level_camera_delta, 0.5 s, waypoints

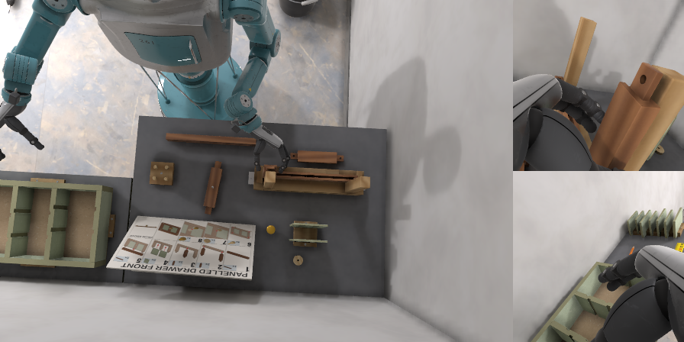R -629 1079 184, 25 55 -80, -97 13 -21, 96, tips 15 -12 123, 21 106 124, 4 106 125. L 49 1289 167, -3 47 -88, -100 3 5, 55, tips 15 -12 124, 24 -81 125, 6 -82 125. Base. Camera 2244, 0 99 12, 100 0 0

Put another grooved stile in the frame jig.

R500501500 L504494523500500500497t500497500i499501500m500502500 B500501500
